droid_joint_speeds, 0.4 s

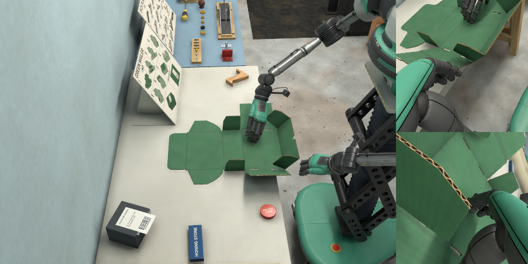R joints 28 30 -54 70 80 -40 -88, 472 -94 814, 35 3 -94, -1 100 3, 96, tips 14 -15 121, 21 106 124, 4 106 125, -13 107 122, -28 104 102. L joints -4 88 -41 121 90 -21 -12, 273 246 928, -22 -21 -95, -81 58 6, 96, tips 15 12 123, 21 -106 124, 4 -107 125, -12 -107 121, -28 -104 102. Torso joints 424. Base. Camera 661 1236 2085, 2 -72 -69, -100 0 -4

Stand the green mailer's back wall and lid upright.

[0.00, 0.00, 0.00, 0.00, 0.00, 0.00, 0.00, 0.05, 0.000, 0.000, 0.000, 0.000, 0.000, 0.000, 0.000, 0.000, 0.000, 0.000, 0.000, 0.000, 0.000, 0.000, 0.000, 0.00, 0.00, 0.00, 0.00, 0.00, 0.00, 0.00, 0.13, 0.000, 0.000, 0.000, -0.011, 0.000, -0.001, 0.001, 0.113, -0.040, 0.003, 0.096, -0.015, 0.005, 0.056, 0.012, 0.000, 0.000, 0.000, 0.000]
